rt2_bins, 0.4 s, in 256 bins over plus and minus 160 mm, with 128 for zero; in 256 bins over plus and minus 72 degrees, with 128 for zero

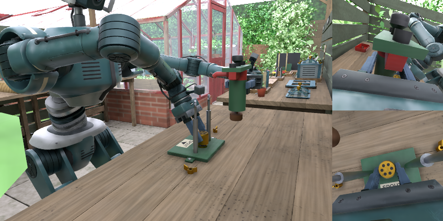R 428 97 847, 51 1 -86, 0 -100 -1, 40. L 515 189 1005, -2 -100 1, -100 2 -1, 54. Base. Camera 711 -589 1118, -50 83 -24, 86 51 -4

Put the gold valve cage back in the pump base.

0 128 129 122 128 128 128 184 128 128 128 128 128 128 154 128 128 128
